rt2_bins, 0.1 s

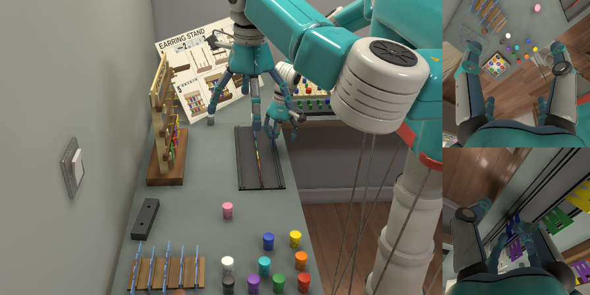R 308 -362 64, 12 -2 -99, 98 -15 13, 56, tips 0 -58 123, 0 0 119, 0 12 123, -30 0 123. L 456 120 428, 0 0 -100, 1 -100 0, 126, tips 0 73 123, 73 0 123, 0 -73 123, -73 0 123. Base. Camera 559 861 812, -5 -84 -54, -100 8 -3

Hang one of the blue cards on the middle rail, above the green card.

0 128 128 128 128 128 128 172 128 128 128 128 128 127 128 127 127 128 128 128 128 128 128 128 128 128 0 128 128 128 128 128 128 128 128 128 128 128 128 128 128 128
